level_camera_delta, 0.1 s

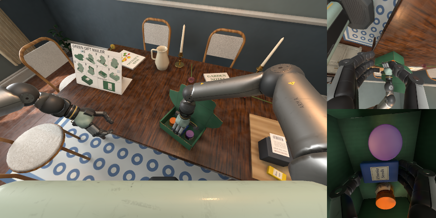R 115 713 353, 0 100 0, -66 0 -75, 84, tips 0 -55 145, 23 47 147, 0 47 147, -23 47 147. L -266 545 274, 64 77 -2, 2 1 100, 34, tips 0 27 145, 23 -24 146, 0 -25 147, -23 -25 147. Base. Head 0 55. Camera 1496, 0 82 57, 100 0 0

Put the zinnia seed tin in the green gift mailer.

R500500500500500500510t500496500i500505500m500506500r500507500 L500500500500500500501t500499500i500500500m500500500r500500500 E500500
